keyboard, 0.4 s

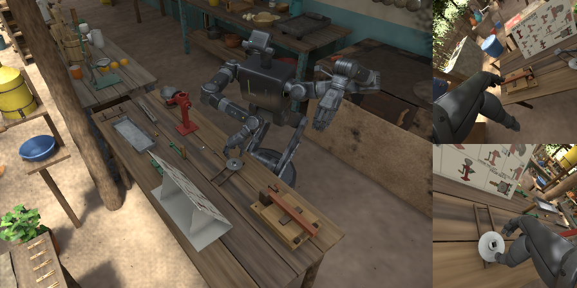R 42 1091 1108, 0 100 0, -99 0 -11, 48, tips 15 15 124, 23 78 125, 6 78 125, -10 40 66, -21 39 59. L 398 774 982, 0 100 0, 62 0 78, 96, tips 15 12 123, 21 -106 124, 4 -106 125, -13 -107 122, -28 -104 102. Base. Camera 1171, -3 67 74, 100 5 0

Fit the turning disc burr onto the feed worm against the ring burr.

R> a2 f28 s2 j1 x1
